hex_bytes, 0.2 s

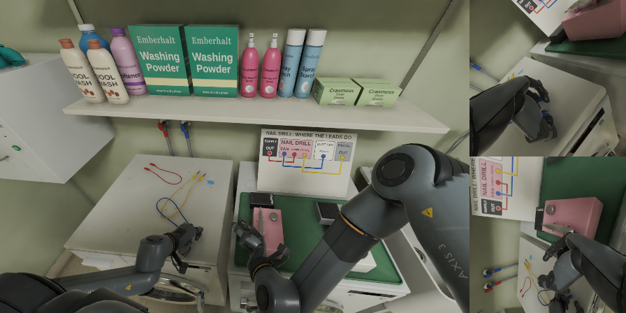R 14 547 280, -68 -2 74, 45 78 43, 17, tips 17 23 123, 26 69 125, 6 44 75, -13 40 67. L -162 697 285, 2 100 4, -39 4 -92, 14, tips 17 -25 107, 26 -68 109, 6 -44 74, -13 -40 67. Base. Camera 704, 0 66 75, 100 0 0

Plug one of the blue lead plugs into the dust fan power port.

800800800800800800D3D800800800800800800800800800800800800800806840800800800DA2800800800800800800800800800800800800800800800
